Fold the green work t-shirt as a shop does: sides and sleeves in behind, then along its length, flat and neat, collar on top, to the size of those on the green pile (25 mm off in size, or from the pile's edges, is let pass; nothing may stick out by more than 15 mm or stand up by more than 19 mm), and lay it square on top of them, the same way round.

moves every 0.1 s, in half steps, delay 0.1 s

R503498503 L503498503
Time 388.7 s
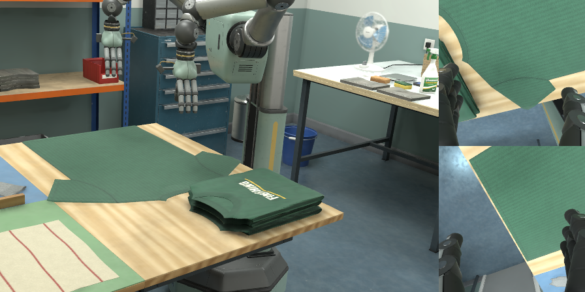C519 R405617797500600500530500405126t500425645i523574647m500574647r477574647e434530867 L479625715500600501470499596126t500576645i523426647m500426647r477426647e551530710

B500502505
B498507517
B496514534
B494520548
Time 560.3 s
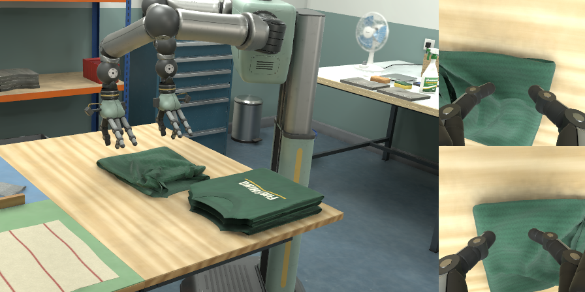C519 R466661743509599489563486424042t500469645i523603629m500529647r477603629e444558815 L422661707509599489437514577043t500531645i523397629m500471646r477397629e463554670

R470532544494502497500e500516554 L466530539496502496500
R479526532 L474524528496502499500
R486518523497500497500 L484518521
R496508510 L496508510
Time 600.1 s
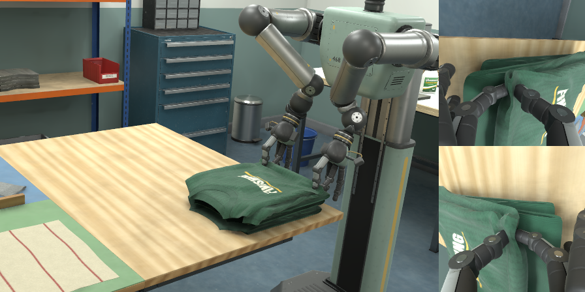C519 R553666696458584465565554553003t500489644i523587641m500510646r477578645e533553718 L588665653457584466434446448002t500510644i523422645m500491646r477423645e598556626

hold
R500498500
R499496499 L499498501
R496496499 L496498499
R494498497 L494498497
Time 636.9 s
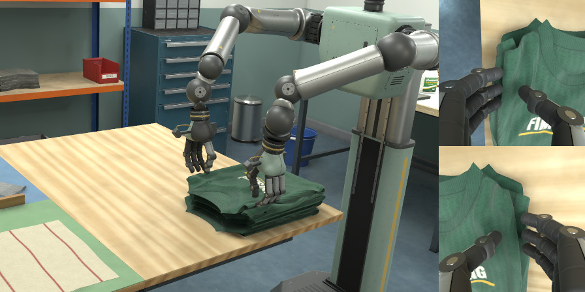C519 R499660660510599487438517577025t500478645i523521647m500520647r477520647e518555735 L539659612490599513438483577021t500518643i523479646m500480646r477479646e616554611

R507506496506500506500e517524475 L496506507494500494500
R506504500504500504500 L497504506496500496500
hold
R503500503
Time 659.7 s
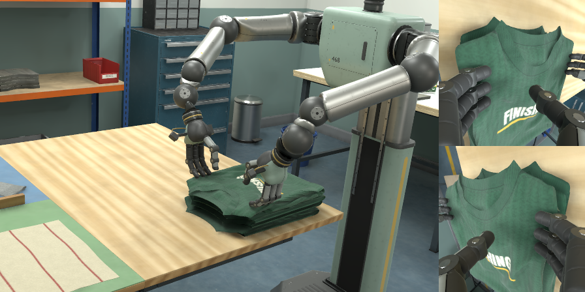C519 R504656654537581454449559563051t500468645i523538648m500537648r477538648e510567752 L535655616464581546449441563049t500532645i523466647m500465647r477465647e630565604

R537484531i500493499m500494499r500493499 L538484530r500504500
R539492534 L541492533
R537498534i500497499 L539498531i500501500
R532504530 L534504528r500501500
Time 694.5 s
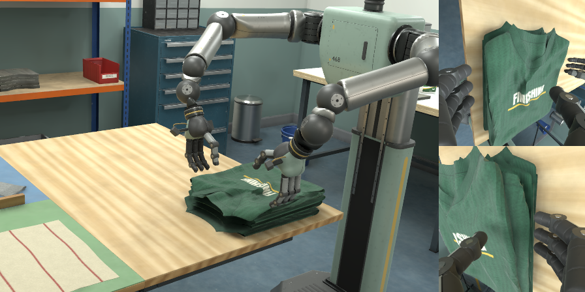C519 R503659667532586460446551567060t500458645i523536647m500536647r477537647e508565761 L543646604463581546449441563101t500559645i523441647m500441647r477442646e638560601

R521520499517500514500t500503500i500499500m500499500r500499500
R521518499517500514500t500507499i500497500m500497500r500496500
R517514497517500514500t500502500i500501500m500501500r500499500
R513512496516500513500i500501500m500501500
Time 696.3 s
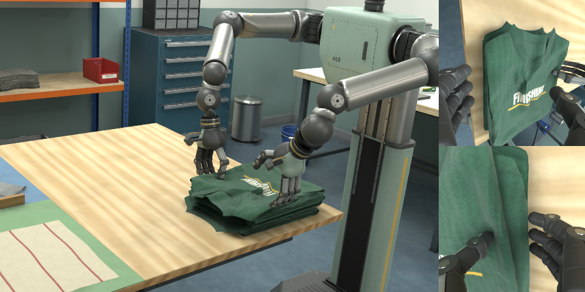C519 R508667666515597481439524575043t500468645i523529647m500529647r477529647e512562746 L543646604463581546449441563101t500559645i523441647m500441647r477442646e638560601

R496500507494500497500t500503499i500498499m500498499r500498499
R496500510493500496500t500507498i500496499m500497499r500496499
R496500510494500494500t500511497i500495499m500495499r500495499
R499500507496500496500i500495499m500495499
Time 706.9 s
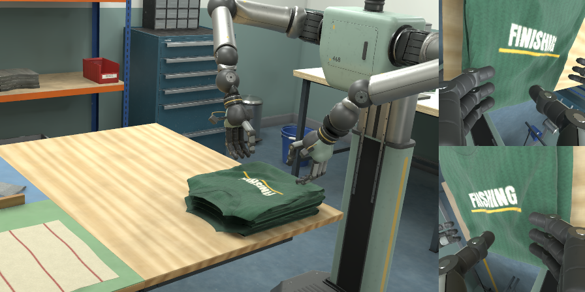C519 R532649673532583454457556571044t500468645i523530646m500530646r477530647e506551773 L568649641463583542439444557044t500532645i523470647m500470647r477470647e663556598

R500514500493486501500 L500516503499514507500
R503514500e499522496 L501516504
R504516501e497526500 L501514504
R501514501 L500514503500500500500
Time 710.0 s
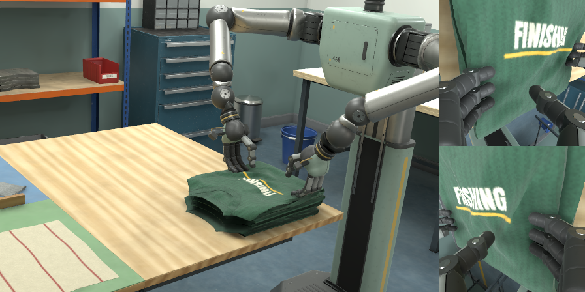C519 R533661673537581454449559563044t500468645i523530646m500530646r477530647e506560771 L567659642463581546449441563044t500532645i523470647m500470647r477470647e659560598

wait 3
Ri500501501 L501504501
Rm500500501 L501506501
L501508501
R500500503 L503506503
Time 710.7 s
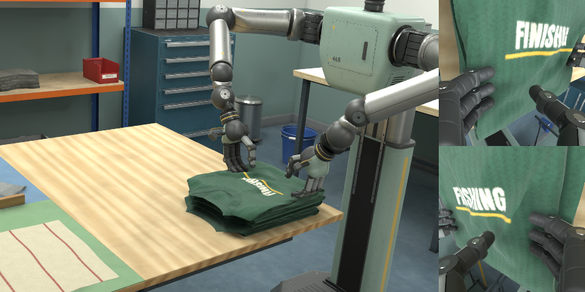C519 R533661673537581454449559563044t500468645i523530647m500530646r477530647e506560770 L567660642463581546449441563044t500532645i523470647m500470647r477470647e659561598

L503504503
R500500506m500501500
R499500507 L503500500
R497500508i500501500 L503498500
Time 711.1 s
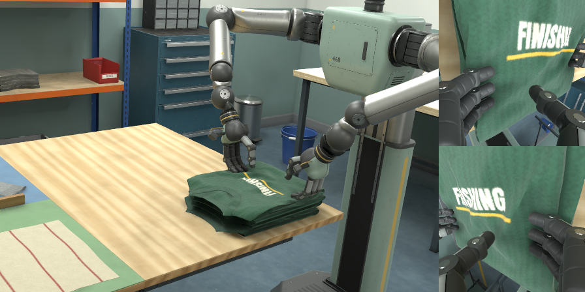C519 R533661673537581454449559563044t500468645i523530647m500529647r477530646e506560771 L567661642463581546449441563044t500532645i523470647m500470647r477470647e659561598

R497500508 L504498499
R496500510 L504498499
R496500510r500502500
R497500508 L503500500
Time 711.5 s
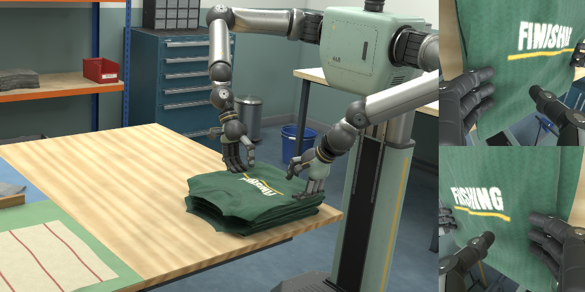C519 R532661674537581454449559563043t500468645i523529647m500529647r477529646e506560772 L568661641463581546449441563044t500532645i523470647m500470647r477470647e659561598

R497500506m500502499 L503500500
R497500506 L503498500
Ri500502500m500503500r500502501
hold
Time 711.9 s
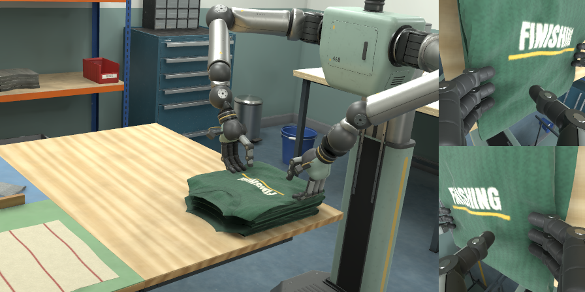C519 R531661675537581454449559563043t500468645i523529647m500529646r477529646e506560773 L568661641463581546449441563044t500532645i523470647m500470647r477470647e660561598

Ri500503500r500503501
hold
Li500499500
R501498501
R500496503 L501496501
R500492503 L501492501
R500488503m500502501r500503500 L500486503
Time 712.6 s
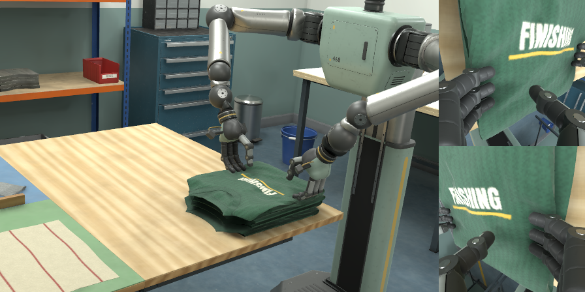C519 R531661675537581454449559563044t500468645i523530646m500530646r477530647e506560773 L568660640463581546449441563044t500532645i523470646m500470647r477470647e660561598

R503484503i500502500 L500482503
R503478503i500501500m500500501r500501500 L501480501
R501474501i500499500m500499500r500499500 L501476501
R500470500m500498499r500498500 L500472503
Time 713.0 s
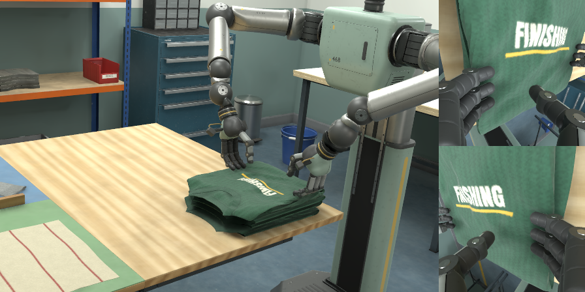C519 R531658676537581454449559563046t500468645i523532647m500532647r477532647e506558774 L568657640463581546449441563044t500532645i523470646m500470647r477470647e661560598

R501470501 L500470503
R501468501 L500466503
R501468501 L501466501
R501470501 L501468501
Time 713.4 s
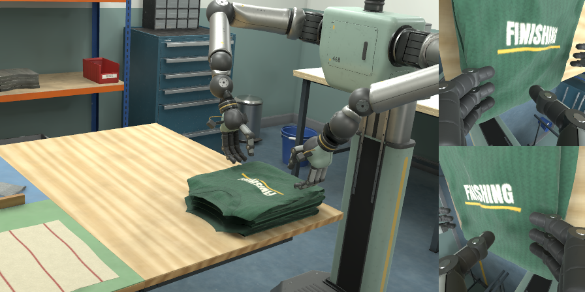C519 R531652676537581454449559563044t500468645i523531647m500530646r477531647e506555776 L568651641463581546449441563044t500532645i523470646m500470647r477470647e663558598

R501472501 L503474503
R501476501 L500476503
R501480501 L499480501
R500486503 L500486500
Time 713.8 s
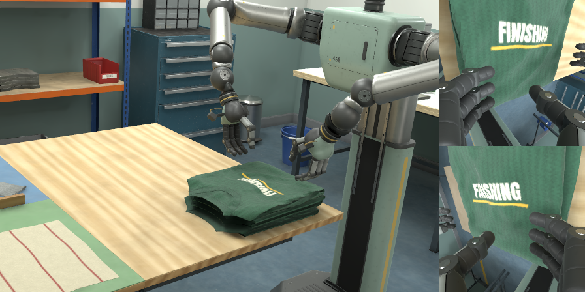C519 R531646676537581454449559563044t500468645i523531647m500530646r477530647e506552777 L569645641463581546449441563044t500532645i523470646m500470647r477470647e665555598

R500490503 L501490501
L500494503501500501500
hold
hold
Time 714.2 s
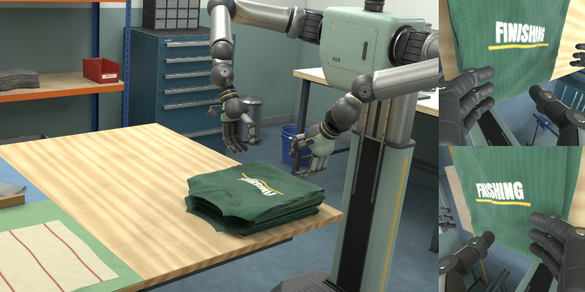C519 R531644676537581454449559563044t500468645i523531647m500530646r477530647e506551778 L568643640463581546450441563044t500532645i523470646m500470647r477470647e666555598

R500498503500502500500t500499500i500501500m500502500r500501500 L501498501499498499500t500501500i500499500m500499500r500499500
R500496503501504499500t500495500i500504500m500505500r500504500 L503496500500496497500t500505500i500496500m500495500r500495500
R499494504503506500500t500492500i500508500m500508500r500508500 L501494499500492497500t500508500i500492500m500492500r500492500e497488500
R496492504506510500500t500489500i500510500m500511500r500511500 L501492496499490496500t500511500i500489500m500489500r500489500
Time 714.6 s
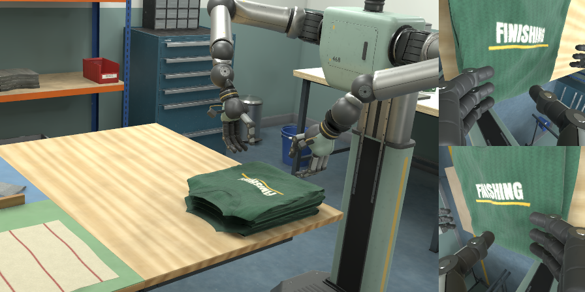C519 R531643676536581454450559564046t500468645i523531647m500531646r477531647e506551778 L568643640463581546448441562046t500533645i523469646m500469647r477469647e666555598

R496490504507514499500t500488500i500512500m500512500r500512500 L501490496499486493500t500512500i500488500m500488500r500488500
R494488506507518499500t500487500i500512500m500512500r500512500 L501490493500482492500t500513500i500488500m500488500r500488500
R493488507508522500500t500487500i500512500m500512500r500512499 L501488490499480490500t500513500i500488500m500488500r500488500
R493486507511524500500t500487500i500512500m500512500r500512499 L501486490497476489500t500513500i500488500m500488500r500488500
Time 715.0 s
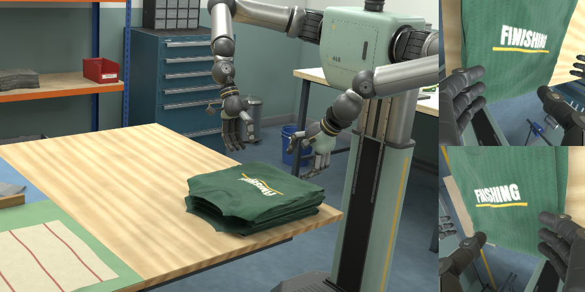C519 R530642676532583454458556571071t500456645i523544647m500544646r477544647e506549779 L568641639462583541439444557071t500544645i523456647m500456647r477456647e666553598

R491484508511524500500t500487500i500512500m500512500r500512500e504480493 L501484490499474490500t500513500i500488500m500488500r500488500
R491484508511526500500t500487500i500512500m500512500r500512500 L503484489500474489500t500513500i500488500m500488500r500488500
R490482507513528499500t500487500i500512500m500512500r500512500 L501482487499474487500t500513500i500488500m500488500r500488500
R491482506513528499500t500487500i500512500m500512500r500512500 L500484489497472486500t500511501i500488500m500488500r500488500
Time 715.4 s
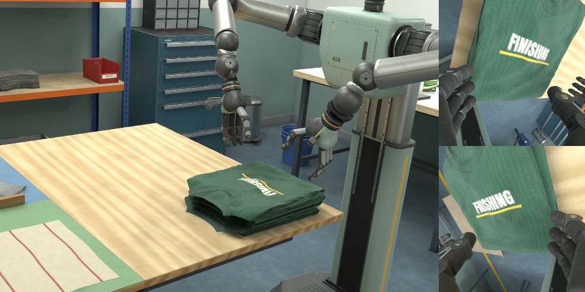C519 R527639678524587456473549583099t500441645i523558647m500558647r477558647e507545779 L569639635463586534425450544099t500559645i523442647m500442647r477442647e667551599

R490484507513528499500t500487499i500512499m500509500r500509500 L500484489499472487500t500510501i500489500m500490500r500488500
R490484510513528499500t500493501m500508500r500508500 L500482489499472487500t500509500i500492500m500492500
R490482510513528499500t500495500r500505500 L501484487499472487500t500507499
R490482507513528499500t500497500 L500484489499474487500m500498500r500499500
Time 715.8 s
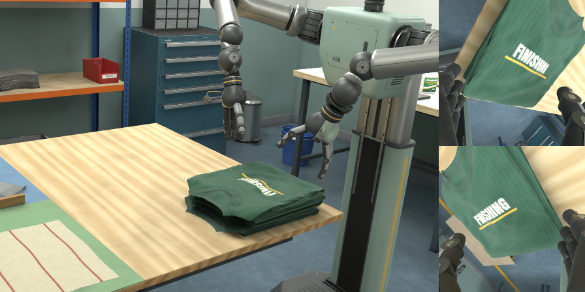C519 R525636679516590461492541591126t500427645i523572646m500571647r477571647e508542778 L568635632465590525413459527126t500571646i523427647m500428647r477427647e665548599

R490484507513528499500 L500482489499474487500
R490484507514526500500 L501482487499472487500
R490482507514528500500 L501484487497472486500
R490482507513528499500 L501484487497472486500e467476507
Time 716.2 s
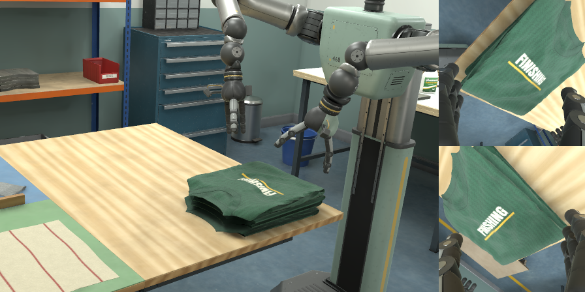C519 R522632681510594467512532594126t500425645i523574646m500574647r477574647e509539775 L569632629470594517406468508126t500575645i523426647m500426647r477426647e661545599

R490484507513528499500 L500482489499472487500
R489484508513528499500 L500482489499472487500
R490484507511528500500 L500484489499472487500
R490482507513528499500e510480473 L500484486499472487500
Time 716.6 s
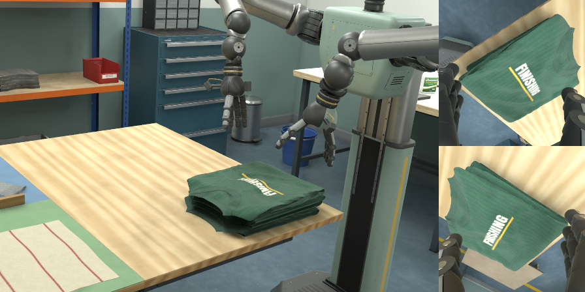C519 R520629682505597475533522592126t500424645i523574646m500574647r477574647e510536771 L569629625476597510403478488126t500576645i523426647m500426647r477426647e656541601

R490482507513528499500 L501484487499472487500
R490484507514528500500 L501484487499472487500
R490484507514526500500 L500484489497472486500
R490482507513526499500 L499484487499474487500
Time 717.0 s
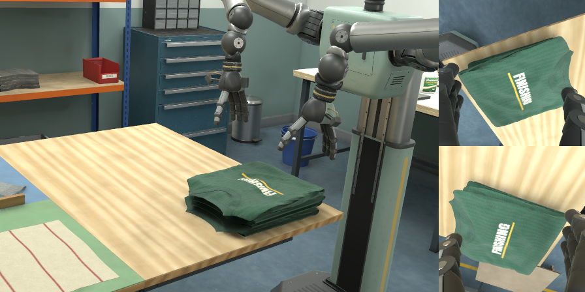C519 R517626683501599484552513584126t500424645i523574646m500574647r477574647e512532766 L569626622484599505406487467126t500576645i523426647m500426647r477426647e651537602

R490484507510526499500 L500484489499476487500
R491486506510524499500 L500486492499476487500e467474515
R493488507510522499500 L500486492499478490500e469466520
R493488507508518500500 L500488492500482492500e474480514
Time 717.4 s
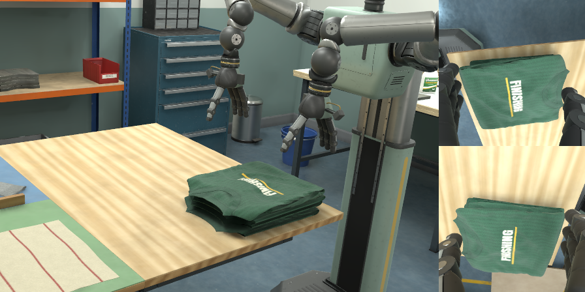C519 R515623684500600493568505574126t500424645i523574646m500574647r477574647e514530761 L569623619494600502414495450126t500576645i523426647m500426647r477426647e644533605

R496490504508516500500e511488477 L501490493499484493500e479490510
R496492504506512500500e513486479 L501492496499488493500
R497494503503508500500e510486484 L501494499499492496500
R499496504503506500500 L500496500e490490507
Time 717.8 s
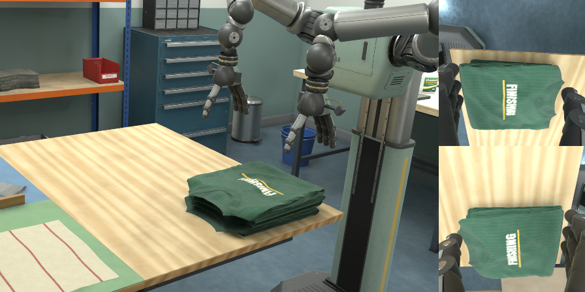C519 R513621685500600498576501565126t500424645i523574646m500574647r477574647e516527758 L568621617499600501420500439126t500576645i523426647m500426647r477426647e641530607

L501498501500498500500
hold
hold
hold
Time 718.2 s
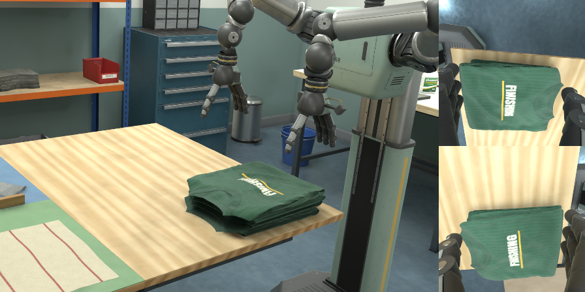C519 R513620686500600500578500563126t500424645i523574646m500574647r477574647e517526757 L569621616500600500422500438126t500576645i523426647m500426647r477426647e640528608

hold
hold
hold
hold
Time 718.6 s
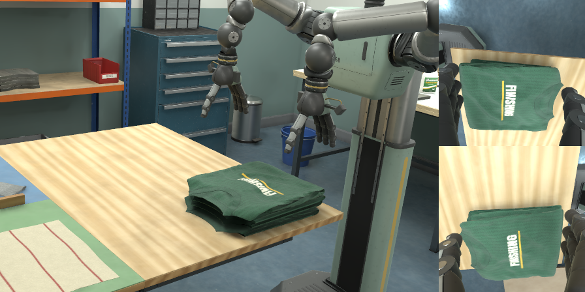C519 R513620685500600500578500563126t500424645i523574646m500574647r477574647e517526757 L568621616500600500422500438126t500576645i523426647m500426647r477426647e640528608

hold
hold
hold
hold
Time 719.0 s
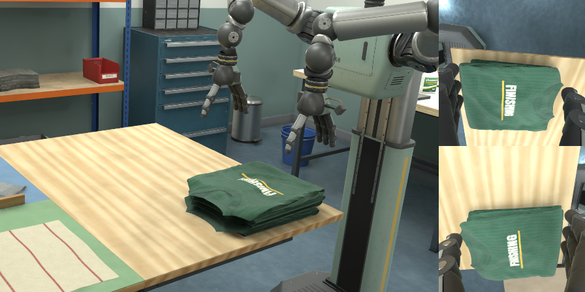C519 R513620685500600500578500563126t500424645i523574646m500574647r477574647e517526757 L568621616500600500422500438126t500576645i523426647m500426647r477426647e640528608

done
